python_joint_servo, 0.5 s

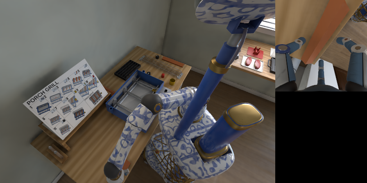R joints -94 65 30 71 -35 54 -89, -139 541 53, 1 0 -100, -77 -64 -1, 93, tips 0 -55 147, 47 27 147, -47 27 147. Torso joints 580. Base. Camera -313 508 1020, 59 -22 -77, -32 -95 3
arm.servo_j([-1.642, 1.133, 0.518, 1.232, -0.608, 0.936, -1.561])
arm.gripper.move(0.093)
arm.move_thumb(0.000, -0.055, 0.147)
arm.move_index(0.047, 0.027, 0.147)
arm.move_middle(-0.047, 0.027, 0.147)
torso.move(0.580)
base.move(0.000, 0.000, 0.000)

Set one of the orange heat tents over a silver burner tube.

arm.servo_j([-1.655, 1.209, 0.501, 1.206, -0.627, 0.882, -1.554])
arm.gripper.move(0.094)
arm.move_index(0.047, 0.027, 0.146)
